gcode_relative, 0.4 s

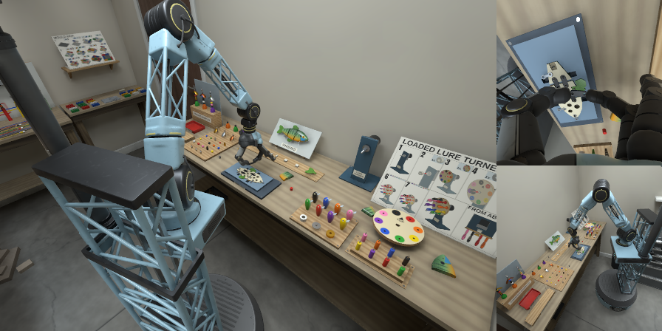R 571 -46 66, -8 -4 -100, 78 -63 -4, 24, tips 0 -26 158, 30 111 168, 0 21 160, -30 117 164. Base. Camera -332 -458 773, 73 35 -59, 40 -92 -4

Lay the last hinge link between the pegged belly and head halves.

G91 G1 X-31.2 Y-10.0 Z-3.1 A-0.5 B1.2 C-39.1 S9.3
